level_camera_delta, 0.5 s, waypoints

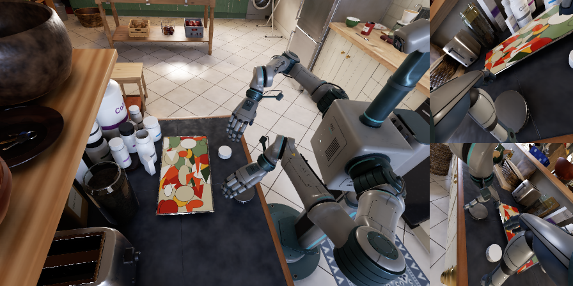R 153 576 600, -1 100 0, -56 0 -83, 93, tips 15 -16 119, 21 109 115, 4 111 120, -13 111 116, -29 107 94. L 143 675 413, 0 100 1, 93 0 36, 93, tips 14 31 110, 21 -124 105, 4 -123 110, -13 -123 107, -30 -119 84. Camera 717, 5 73 68, 100 -6 0

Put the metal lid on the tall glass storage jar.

R500505486500499500500t500500500i500500500m500500500l500500500 L447439473519481520500t501499500i500500500m500498499r500498498l500499499
